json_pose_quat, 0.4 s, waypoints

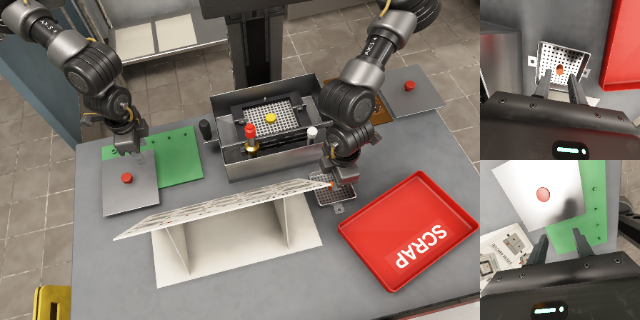R 478 -396 125, 0 1 -100, -100 3 0, 48. L 626 81 56, -1 -1 -100, 100 6 -1, 32. Base. Camera 996 -152 865, -51 0 -86, 16 98 -9
{"right": {"position": [0.478, -0.396, 0.125], "rotation": [0.001, -0.696, 0.718, 0.003], "gripper": 0.048}, "left": {"position": [0.626, 0.081, 0.056], "rotation": [0.000, -0.686, -0.727, 0.004], "gripper": 0.032}, "base": [0.000, 0.000, 0.000]}

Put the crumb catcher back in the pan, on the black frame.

{"right": {"position": [0.496, -0.463, 0.083], "rotation": [0.002, -0.725, 0.689, -0.001]}, "left": {"position": [0.625, 0.080, 0.055], "rotation": [-0.002, -0.687, -0.727, 0.002]}}
